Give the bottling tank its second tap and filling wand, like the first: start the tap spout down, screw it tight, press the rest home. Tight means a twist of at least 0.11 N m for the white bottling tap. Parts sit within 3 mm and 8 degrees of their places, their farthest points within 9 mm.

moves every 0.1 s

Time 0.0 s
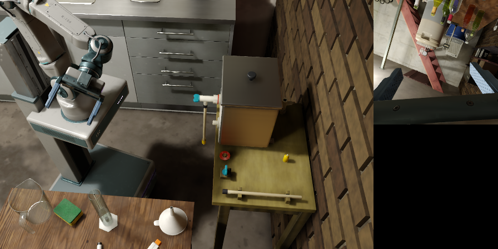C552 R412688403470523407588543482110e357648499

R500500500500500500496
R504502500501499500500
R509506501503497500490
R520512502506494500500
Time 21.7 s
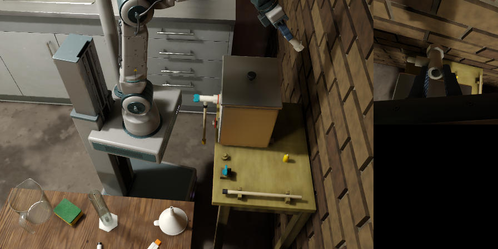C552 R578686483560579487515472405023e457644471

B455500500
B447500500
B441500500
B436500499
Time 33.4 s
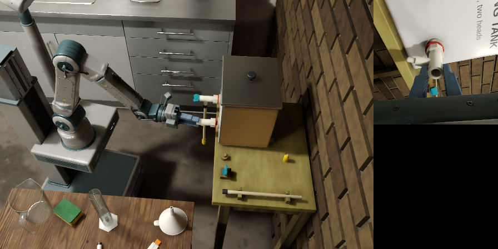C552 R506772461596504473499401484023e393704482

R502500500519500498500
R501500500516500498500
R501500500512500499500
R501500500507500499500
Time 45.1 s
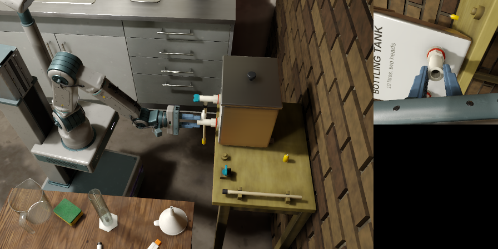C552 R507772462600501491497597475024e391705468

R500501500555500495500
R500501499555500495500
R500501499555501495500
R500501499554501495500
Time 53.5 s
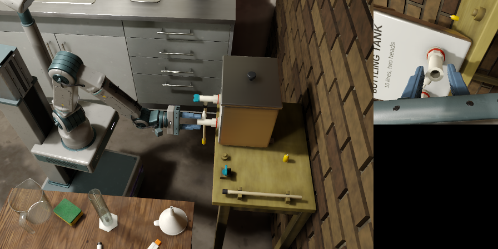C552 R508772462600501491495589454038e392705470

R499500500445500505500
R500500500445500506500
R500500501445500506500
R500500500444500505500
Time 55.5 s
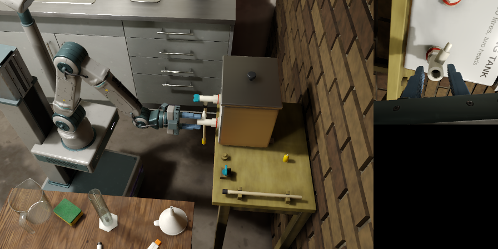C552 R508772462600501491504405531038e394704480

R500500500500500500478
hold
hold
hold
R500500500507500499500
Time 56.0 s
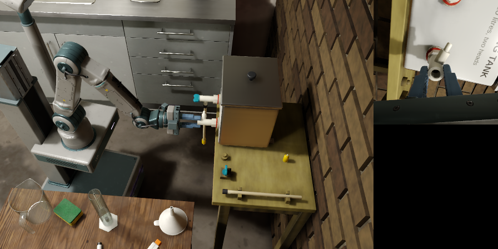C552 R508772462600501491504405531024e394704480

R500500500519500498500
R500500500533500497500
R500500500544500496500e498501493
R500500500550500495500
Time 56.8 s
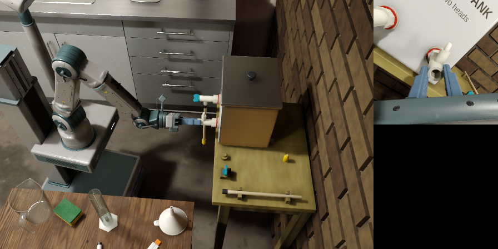C552 R508772462600501491494430429024e393705477

R500500500552500495500
R500500500552500495500
R500500500552500495500
R500500500552500495500
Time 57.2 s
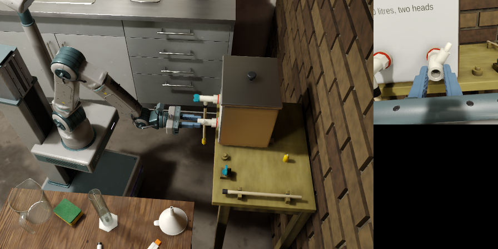C552 R508772462600501491491509401024e393705474

R500500500553500495500
R500500500553500495500e498501490
R500500500552501495500
R500500499552501495500
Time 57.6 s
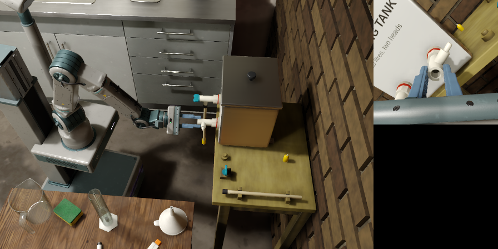C552 R508772462600501491493570429024e392705471

R500500499552500495500
R500500499552500495500
R500500499552501495500
R500500499552501495500
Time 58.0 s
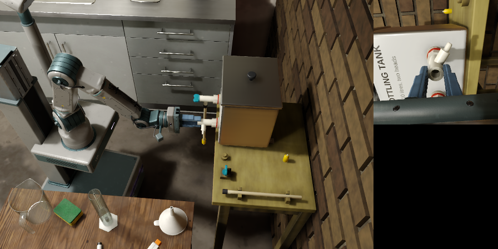C552 R508772462600501491499600497024e391706467

R500501499552500495500
R500501499547500495500e497504485
R500501499538501497500
R500501499528501498500
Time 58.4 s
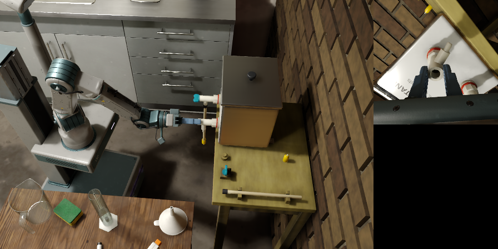C552 R508772462600501491505574568024e390707462

R500501499520500498500
R500501499514500499500
R500501499510501499500
R500501499508501499500
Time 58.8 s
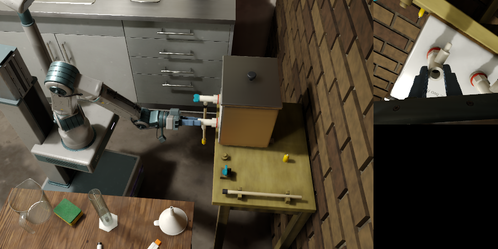C552 R508772462600501491507556583024e390708460

R500501499507500500500
R500501499505500500500
hold
hold
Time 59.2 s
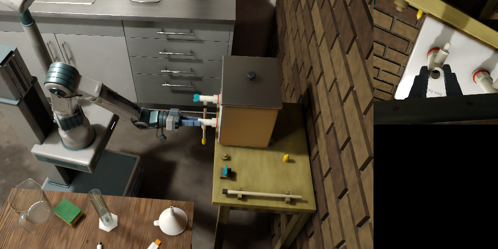C552 R508772462600501492507550586024e390708459

R500500500501501500518
hold
R500500500500500500500
hold
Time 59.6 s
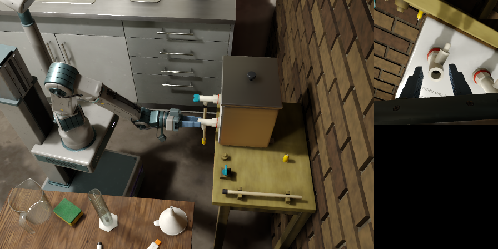C552 R508772462600501491507550586042e390708459

R500500500
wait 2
R493500501
R486501501500500500504
R477503498501501502500
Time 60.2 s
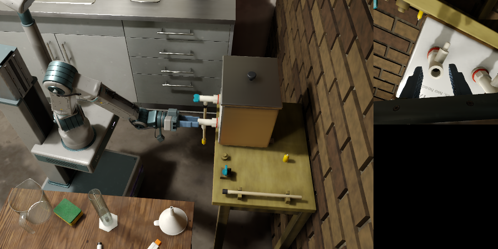C552 R505772462600501491507550586046e388707461

R474509492503503505513
R481520479506508511500
R495528465508512517503
R513517455511514520500
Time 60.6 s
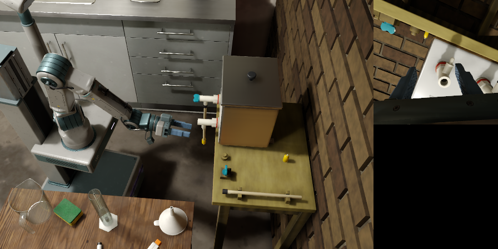C552 R498780453597517481509544589062e383704466

R524501454512515520500
R528490458512512517500
R527486463512508514500
R525484462514505511500
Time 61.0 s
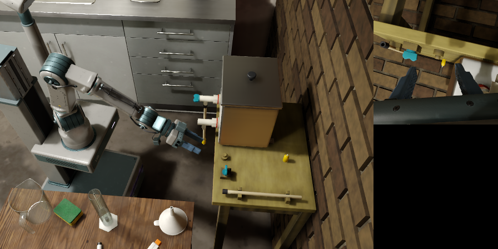C552 R509778435585545471516531594062e387705467

R525484461517500508500
R522487460518497506500
R517491463517496505500e522513479
R513493474513497504500e518512483
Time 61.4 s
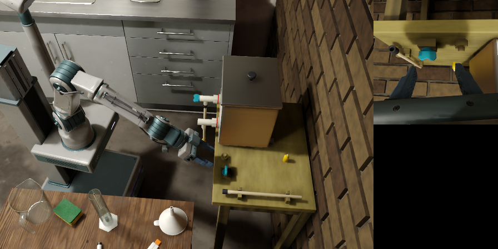C552 R519773419580559486511508599062e396709461

R508495483509498502500e512510486
R503498490505499501500
R501499496
hold
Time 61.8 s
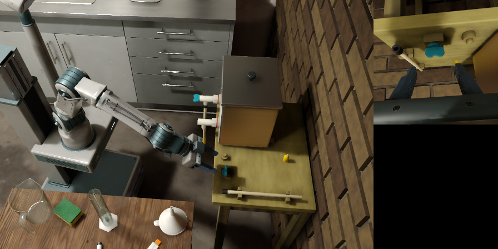C552 R521771414579562493509500600062e399712457

R500500500
hold
R502502500500499500500
R506507499
R511514498500499500500
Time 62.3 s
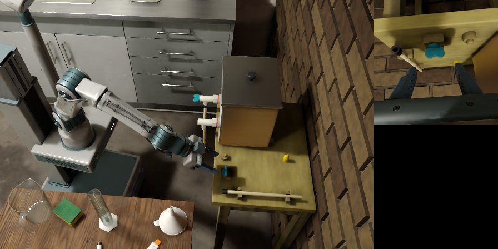C552 R522773414579562493508500600062e400713456

R516518499500499500500
R517520498
R516517498500499500500
R514512499
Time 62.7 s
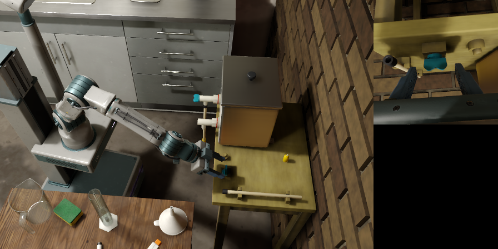C552 R529780413579562495507500600062e406718452

R512510499
R508507499
hold
hold
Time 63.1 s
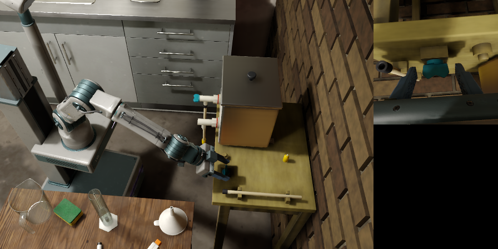C552 R532783413579562495507500600062e410720451

R500500501500500500460
R500500501500500500460
R500500500500500500460
R500500500500500500490
R500500500500500500490
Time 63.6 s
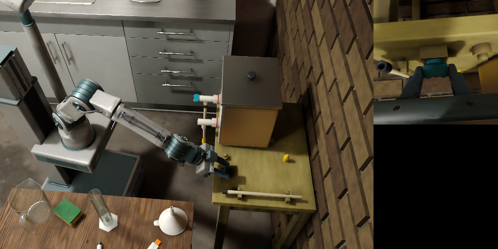C552 R532783413579562495507500600040e410720451

R500500500500500500490
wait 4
R500493500
R500485501
R498476502498499501500
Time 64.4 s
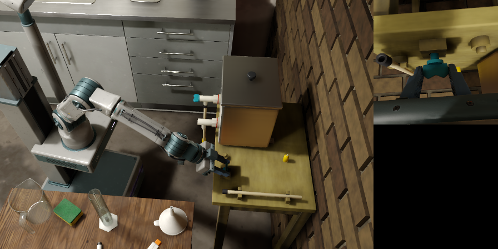C552 R532780413579562495507500600040e410720452

R496474503495497501500
R491479509487491503500
R485488515479484505500
R482493520475480506500
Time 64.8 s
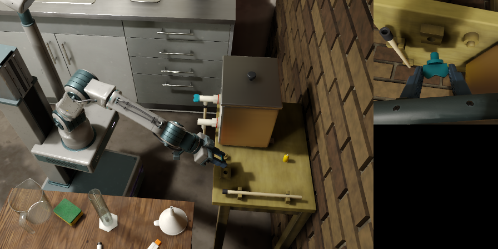C552 R528772418576564493489523597040e406715457

R480495520474479506500
R481496520473479506500
R481496520473478506500
R481496520474478507500
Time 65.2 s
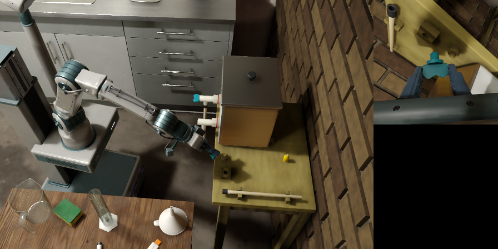C552 R520770425574567492462552576040e398709463

R480496519475478507500
R481496519475477507500e481491510
R481497518475477507500e482491510
R481497517475477507500e483492512
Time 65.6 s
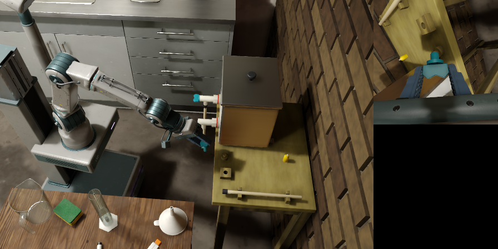C552 R512769433570570490436568536040e390705468

R481497518475477507500
R481498517476477507500
R482498516476476507500
R482498515476476507500
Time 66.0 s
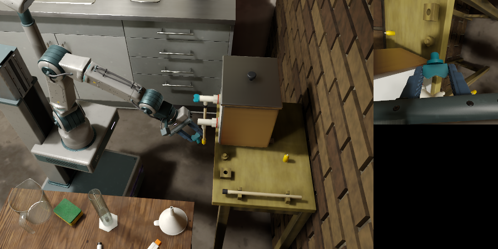C552 R504767440567573488426566486040e383702474

R482498516476475506500
R483500516477475507500
R484501516477475507500
R487503518478474507500
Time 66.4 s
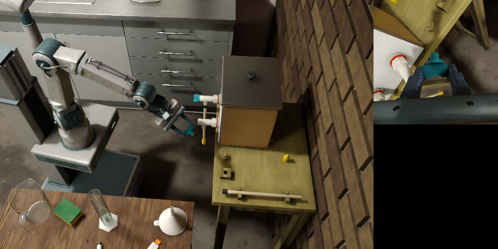C552 R496767448565575487438543435040e377701481

R490505520479474507500
R494508522479473507500
R496509523480473507500
R498510523482474507500
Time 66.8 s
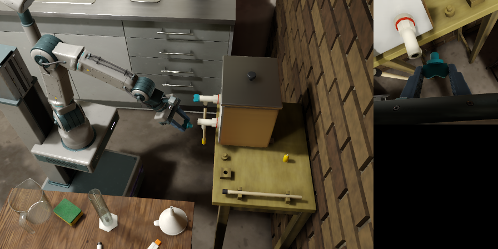C552 R493771457562578489467513407040e375700485

R501511521485476506500
R502510516489482504500
R502506511493489502500
R501503506497495501500
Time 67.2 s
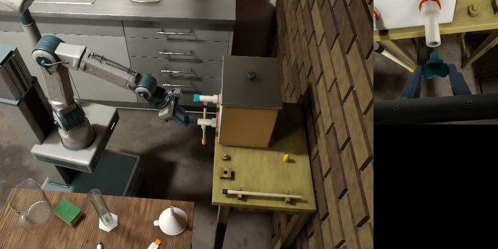C552 R494774464560579492489498401040e376700484

hold
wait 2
R501500499
R503499498500499500500
R505499498
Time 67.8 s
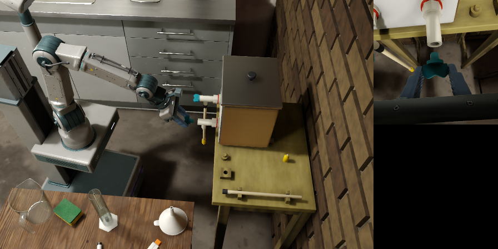C552 R494774463560580493490498400040e377700484

R505500498
R505500499
R505499499
R506500499
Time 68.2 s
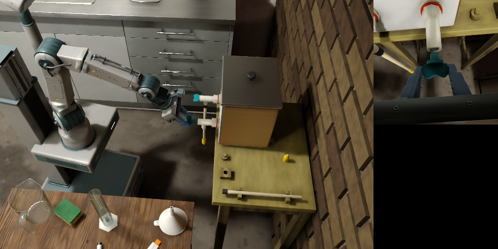C552 R496774463560580493491498400040e378701482

R506500499501500500500
R505500499
R505499499
R505500500
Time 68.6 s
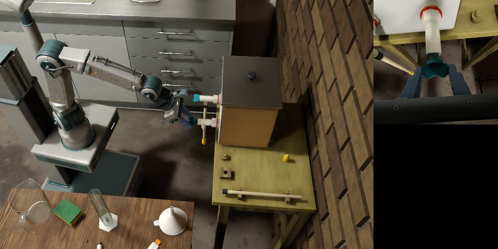C552 R499774462560580494491499400040e380701480

R506500499
R505500499
R504500499
R503500500
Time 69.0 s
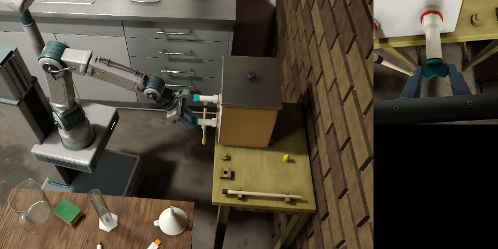C552 R501774462560580494491499400040e382702478

R503500500
R503500500
R500500500
hold
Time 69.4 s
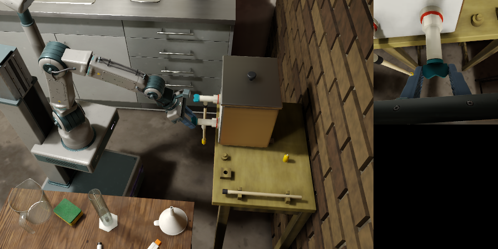C552 R501774462560580494491499400040e382702478

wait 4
R501500500
R502500499
R504500499
R506500499
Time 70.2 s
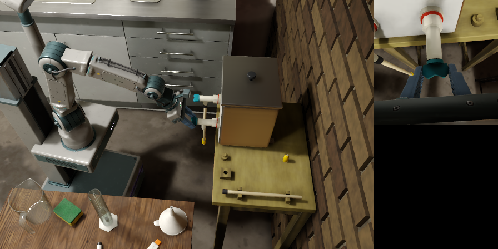C552 R501774462560580494491499400040e383702478

R508500499
R510500499
R512500498
R514500498
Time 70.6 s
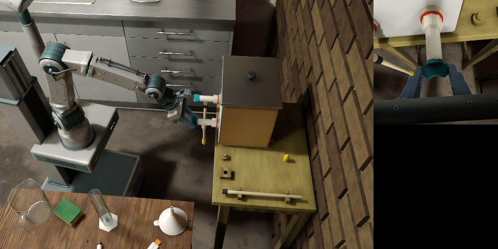C552 R501774462559581494491499400040e384702477

R515500498
R515500498
hold
hold
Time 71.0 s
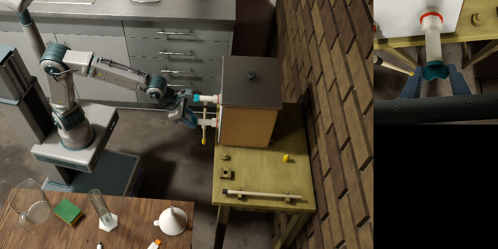C552 R502774462558581494491499400040e385702476

R510500499
R507500499
R505500499
R503500500
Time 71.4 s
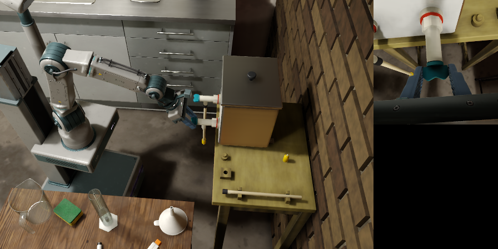C552 R502774462559580494491499400040e384702477

R503500500
R503500500500500499514
hold
hold
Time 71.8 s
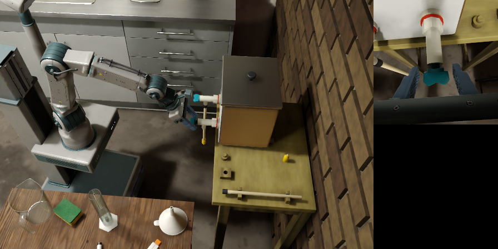C552 R503774462560580494491499400054e384702477

hold
R499499500
R496499500
R492500501
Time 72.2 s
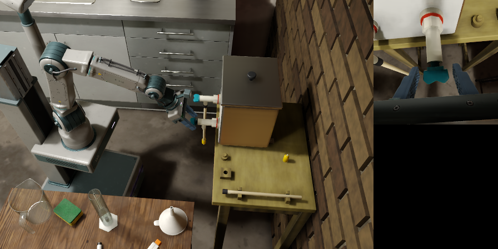C552 R501774462560580494491499400054e383702478

R487500501
R484500501
R486499501
R490500502
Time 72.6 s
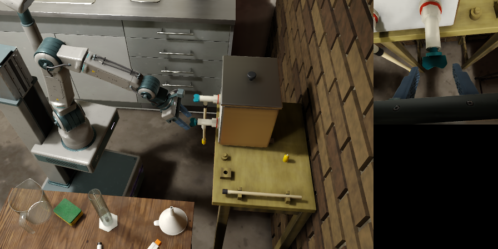C552 R496774463560580494491499400054e378701482

R495500501
R498500500
hold
R500500500499500500460
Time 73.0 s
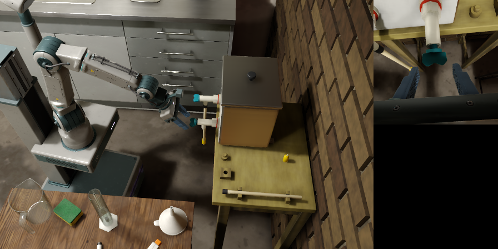C552 R495774463560580494491499400053e377700483

hold
hold
hold
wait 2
R498501500
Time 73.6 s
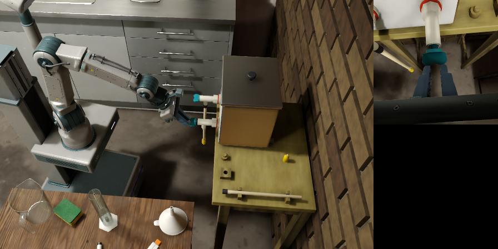C552 R495774463560580493491498400014e377700483

R497502500
R498503500
R500505500
R502504500
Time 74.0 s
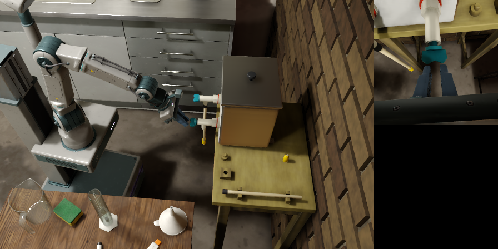C552 R494776463560580493491498400014e377700483

R503502500
R503499500
R502498500
R503497500
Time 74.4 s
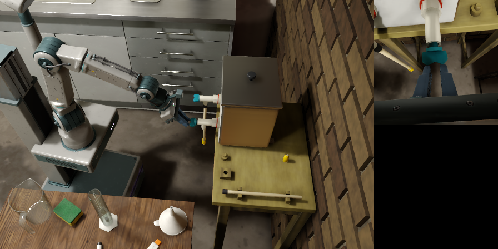C552 R495776463560580493491498400014e378700483

R504497499
R505497499
R506496499
hold
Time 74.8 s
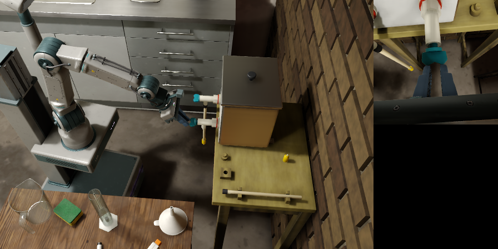C552 R495775463559581493491498400014e378701482

hold
hold
R499499500
R493500501498498497507
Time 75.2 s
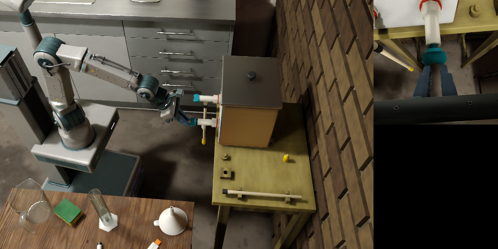C552 R494775463559580493491498400014e377700483

R488502502491493495500
R489502503484488493515
R494503503477484491500
R499503501474483490504
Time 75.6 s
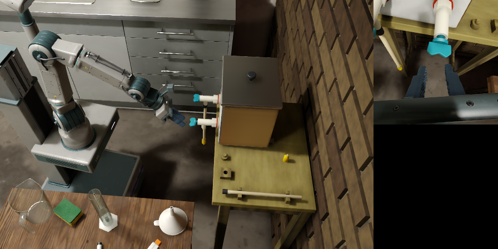C552 R491776464570570486508472404033e372700490

R501502500473483490500
R502500499472484489500
R503498498472485488500
R504496497473486487500
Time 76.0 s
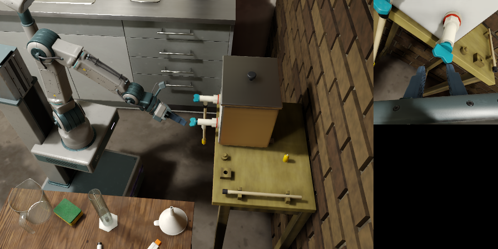C552 R492776463585549480521435427033e370699492

R504495497473486486500
R504495497472487486500
R504495498472487486500
R505495499472488485500
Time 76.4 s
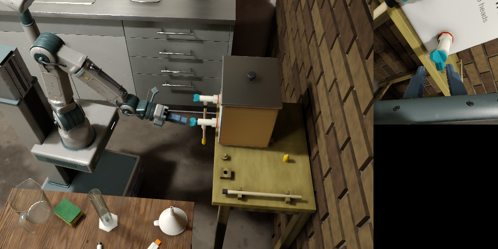C552 R493774462595526482517410459033e374700487

R505496500473490485500
R505497501475492486500
R503497501480494489500
R502498500487496493500
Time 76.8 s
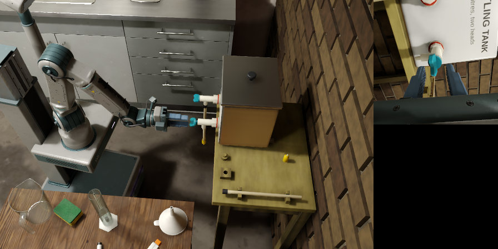C552 R495772463600501490500400497033e383702476

R501499501494498496500
R500499500
hold
hold
